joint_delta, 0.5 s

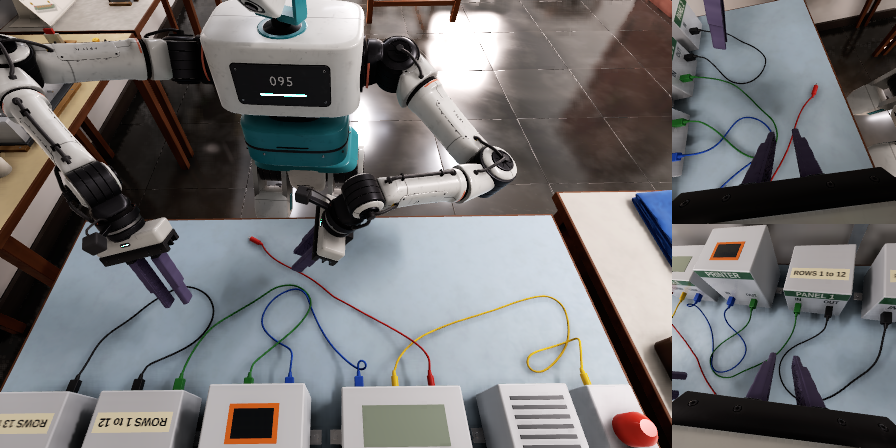R joints 118 50 -123 107 96 -47 47, 536 -182 905, 36 29 -89, 16 -96 -25, 29. L joints 65 42 -64 113 87 -77 -23, 417 47 876, 2 -50 -87, -100 -3 0, 30. Torso joints 299. Base. Camera 781 160 1544, -57 -5 -82, -7 100 -1

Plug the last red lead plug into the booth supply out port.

R504521496510473492489500 L517293422431513468365500
